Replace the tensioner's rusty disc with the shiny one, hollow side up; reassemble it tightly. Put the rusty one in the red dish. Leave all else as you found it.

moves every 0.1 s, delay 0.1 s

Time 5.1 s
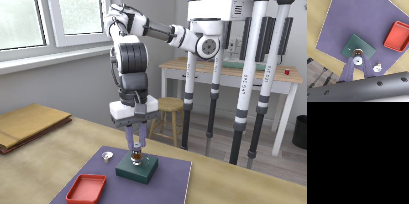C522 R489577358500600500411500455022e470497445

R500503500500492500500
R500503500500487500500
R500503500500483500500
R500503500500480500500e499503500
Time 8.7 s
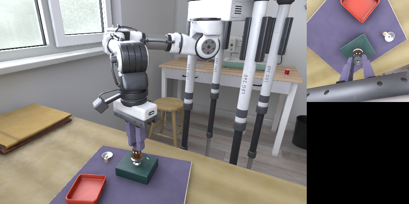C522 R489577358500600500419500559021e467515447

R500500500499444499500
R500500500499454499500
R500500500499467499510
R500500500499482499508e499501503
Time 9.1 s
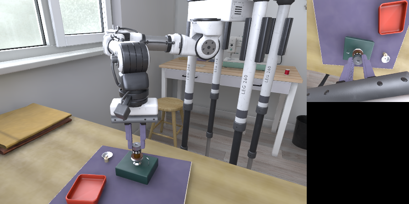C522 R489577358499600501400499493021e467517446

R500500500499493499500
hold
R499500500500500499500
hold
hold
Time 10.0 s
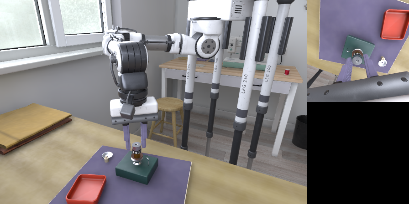C522 R488577358500600500402500482029e466517447

R501500500500516500500
R500500500500532500500e500497501
R500500500500546500500
R500500500501554500500e500497501
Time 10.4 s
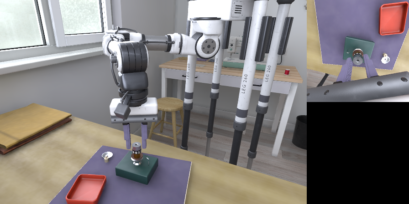C522 R489577358500600500400500504029e466517447

R500500500501558500500
R500500500501559500500e501494498
R500500500500559500500
R500500500500559501500e501493499
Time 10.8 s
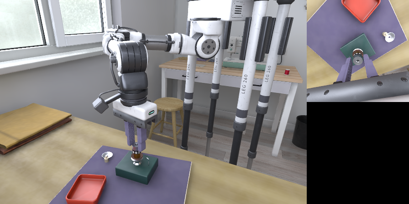C522 R489577358500600500432500573029e466516447

R500500500501559500500
R500500500501559500500e501494498
R500500500501559500500
R500500500501559500500e501492499
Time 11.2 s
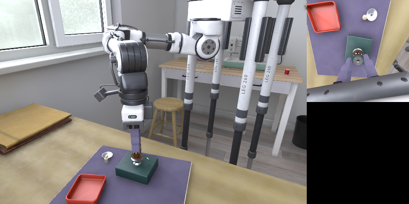C522 R489577358500600500509500600029e467514447

R500500500500560500500
R500500500500560501500
R501500500501559500500e501495499
R500500500501559500500
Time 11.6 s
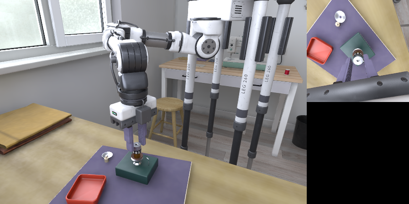C522 R489577358500600500580500560029e467512447

R500499500501559500500e501493500
R500500500500559500500e501492500
R500500500500559500500
R500500500501559500500e502492498
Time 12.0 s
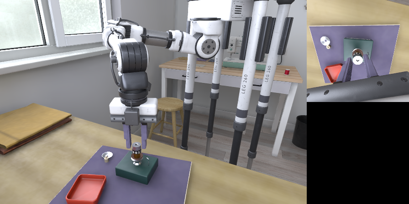C522 R489576358500600500598500482029e467509447

R500500500501559500500
R500500500501559500500e502491499
R500500500500559500500
R500500500500560500500e502490500
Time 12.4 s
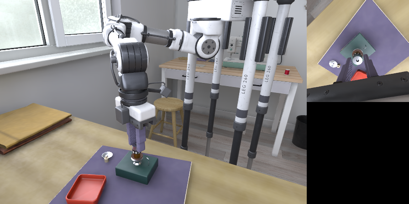C522 R489577358500600500553500415029e468506446

R500500500501560500500
R500500500501559500500e503488499
R500500500501559501500
R500500500501558501500e504487498
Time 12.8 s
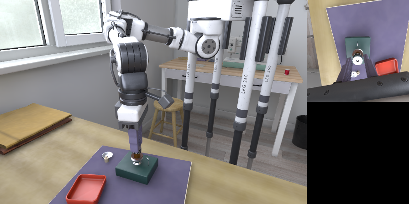C522 R489577358500600500472500404029e469502446

R500500500500552500500
R500500500500542500487
R500500500500525500500
R500500500500510500500
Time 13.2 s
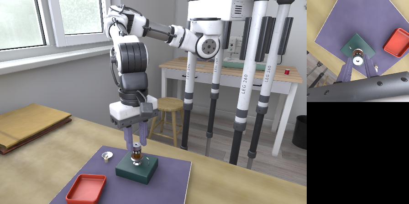C522 R489577358500600500415500447029e470498445

hold
R500500500
hold
R500500500500500500492
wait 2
R500500500500484500500e500500500
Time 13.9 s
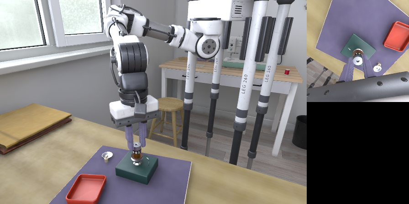C522 R489577358500600500411500455022e470498445

R500500500500467500500
R500500500499453500500e497509502
R500500500499446500500
R500500500499442500500e497510502
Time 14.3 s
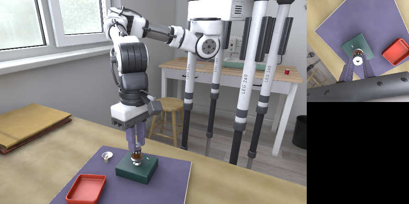C522 R489577358500600500442500418022e470499446

R500500500499441500500
R499500500499441499500e497509503
R499500499499441499500
R499500499499440499500e498508502
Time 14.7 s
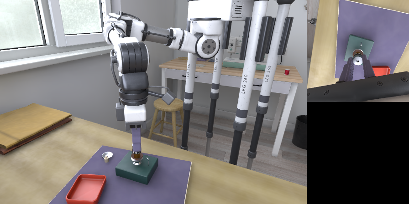C522 R489577359500600501521501402022e468504446

R499500499498440499500
R499500499498441499500e498507503
R499500499498441499500
R500500499498441499500e498507503
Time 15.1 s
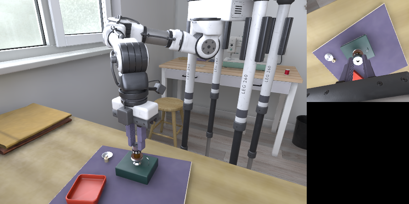C522 R489577359500600501587501451022e468507446

R500500499499441499500
R500500499499441499500e499507500
R500500499499441499500
R500500499499441499500e499506501
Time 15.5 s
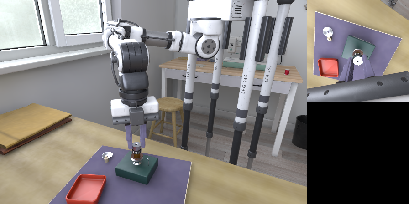C522 R489577359499600500595500531022e467510447

R500500499499441499500
R500500499499440499500e499506501
R500500499499440499500
R500500499499441499500e500503499
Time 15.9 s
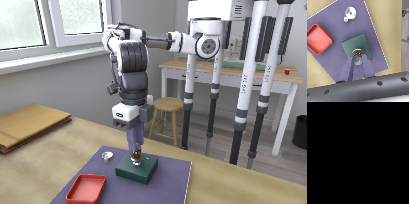C522 R489577359500600500540500591022e467513447

R500500499499441500500
R500500499499441500500e500503499
R500500500499441500500
R500500500499441500500e499504502
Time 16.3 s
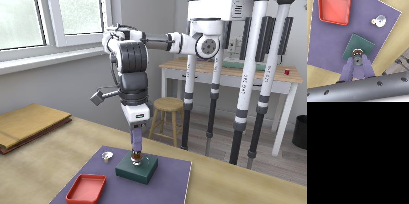C522 R489576358500600501460499592022e467515447

R500499500499441499500
R500500500499440499500e499503503
R500500500499442499500
R500500500499448499500e500501501
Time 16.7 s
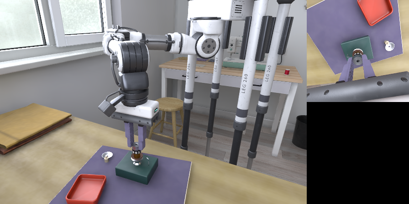C522 R489576358499600500405499531022e467516446

R500500500499457499510
R500500500500474499507
R500500500500490499500
hold
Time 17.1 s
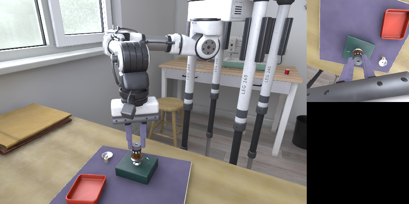C522 R489576358499600500402499482023e466517447

hold
R500500500
R500500500500503500500
R500500500500516500500
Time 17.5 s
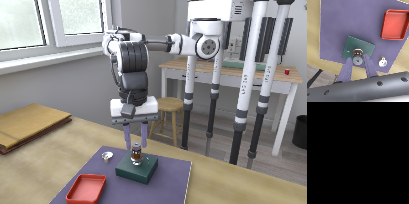C522 R489576358500600500402500482029e466517447

R500500500500532500500e500498500
R500500500500546500500
R500500500501554500500e500495501
R500500500501558500500
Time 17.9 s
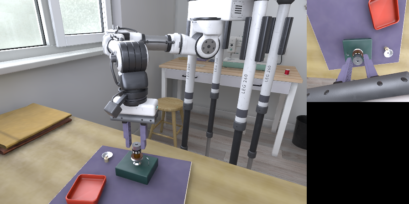C522 R489576358500600500405500530029e466517447

R500500500501559500500e501493499
R500500500500559500500
R500500500500559500500
R501499500501559500500e500495501
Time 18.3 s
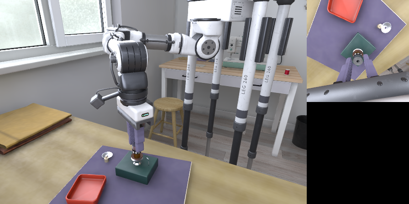C522 R489576358500600500458500591029e467515447

R501500500501560500500
R500500500501560501500e501493498
R500501500501559500500
R500500500501559500500e501493499
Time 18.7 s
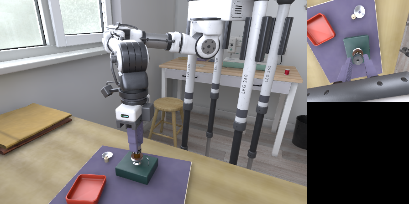C522 R489576358500600500539500592029e467513447

R500500500500559500500
R500499500500559501500e501492500
R500500500501559500500
R500500500501559500500e501493500
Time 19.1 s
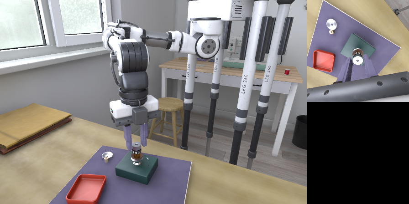C522 R489576358500600500594500533029e467511447

R500500500501559500500e501492501
R500500500500559500500
R500500500500559500500e501492501
R500500500501559500500
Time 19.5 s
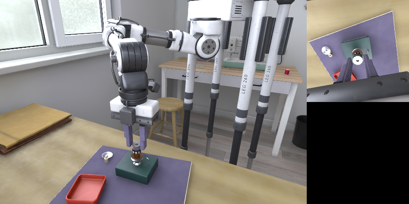C522 R489576358500600500588500452029e467508447

R500499500501560500500e502490499
R500501500501560500500
R500500500500559500500e502489501
R500500500500559500500
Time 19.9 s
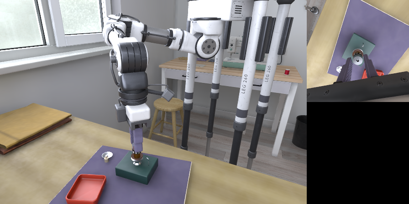C522 R489577358500600500523500403029e468505446

R500500500501559501500e503488499
R500501500501559500500
R500500500501558500500e504487498
R500500501500552500500
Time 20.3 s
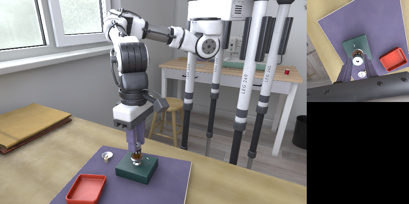C522 R489577358500600500444500417029e469501446

R500499500500543501500
R500500500500526500500
hold
R500500500
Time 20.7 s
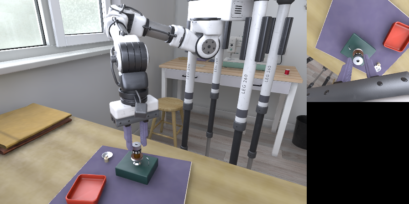C522 R489576358500600500411500455029e470498445

R500500500500500500487
hold
R500500500
hold
hold
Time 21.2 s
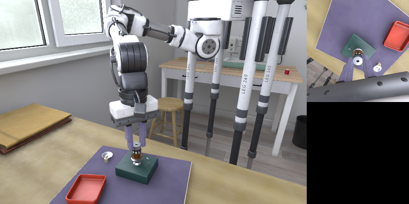C522 R489576358500600500411500455022e470498446

hold
R500500500500499500492
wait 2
R500500500500484500500
R500500500500467500500e499504500
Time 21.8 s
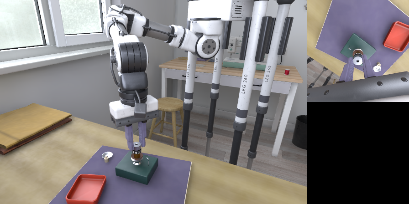C522 R489576358500600500411500454022e470498446

R500500500500453500500
R500500500499446500500e497509502
R500500500499442500500
R500499500499441500500e497510502
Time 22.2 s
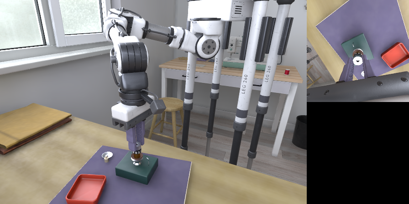C522 R489576358500600500451500413022e469501446

R500499500499441500500e498509501
R500499499499441499500
R500499499499441499500e498508501
R500499499499441499500
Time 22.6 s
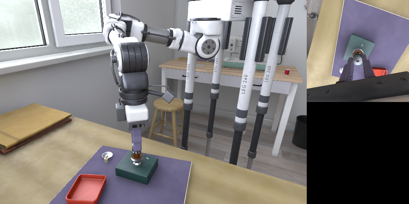C522 R489576359500600501532501405022e468505446

R500499499499441500500e498507502
R500499499498441500500e498508503
R500499499498441499500e499506501
R500499499499440499500
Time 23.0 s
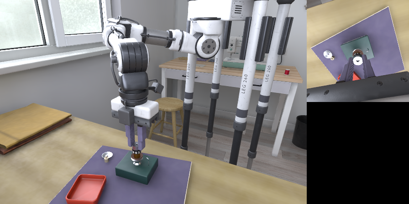C522 R489576359500600501591501460022e467508446

R500499499499440499500e499507500
R500499499499441499500
R500499499499441499500e499506501
R500499499499441499500
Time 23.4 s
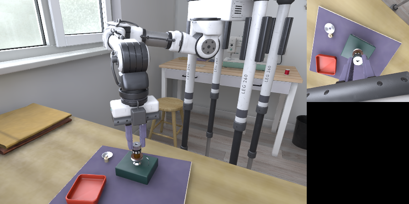C522 R489576359499600501591501541022e467511446

R500499499499441499500e499506501
R500499499499441499500e499504502
R500499499500441499500
R500499500500441499500e500503499
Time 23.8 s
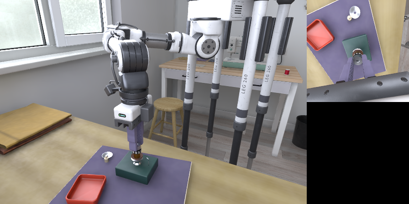C522 R489576358499600500531500595022e467513447

R500499500500440499500
R500499500499440500500e500503499
R500499500499441500500
R500499500499441500500e500503499
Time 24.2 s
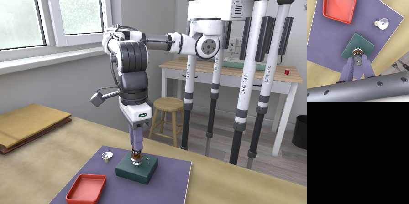C522 R489576358500600500450500587022e467515447

R500499500499441500500
R500499500499442499500e500501500
R500499500499448499500
R500499500499457499510
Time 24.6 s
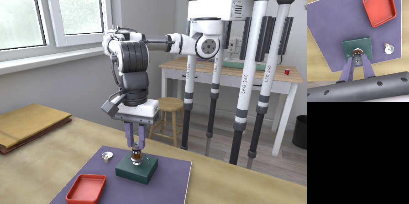C522 R489576358500600500403500522022e466517447

R500499500499474499508
hold
hold
R500500500500503499500
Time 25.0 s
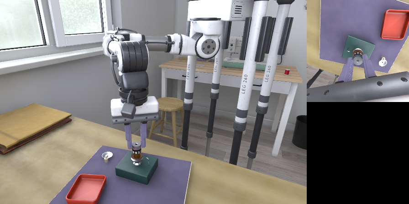C522 R489576358500600500402500482031e466518447

R500501500500516500500e500497500
R500500500501532500500
R500500500501546500500e501494498
R500500500500554500500
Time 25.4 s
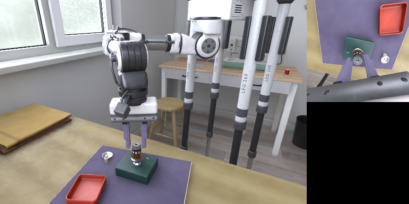C522 R489576358500600500400500503030e466517447

R500500500500558500500e500495502
R500499500501559500500
R500500500501559500500
R501501500501559500500e501495498
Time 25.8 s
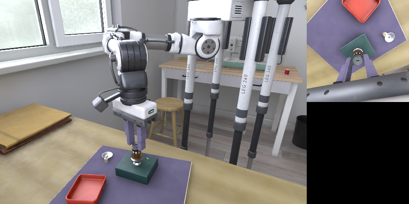C522 R489576358500600500432500573030e466515447

R500500500501559501500
R500500500501559501500
R500500500500559500500e500497501
R500500500500560500500
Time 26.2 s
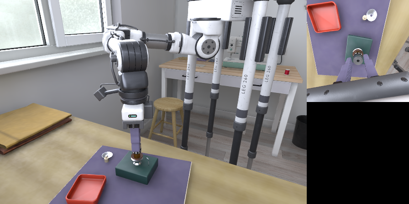C522 R489576358500600500508500600030e467514447

R500499500501560500500e501491500
R501500500501559500500
R500500500500559500500e501493500
R500501500500559500500
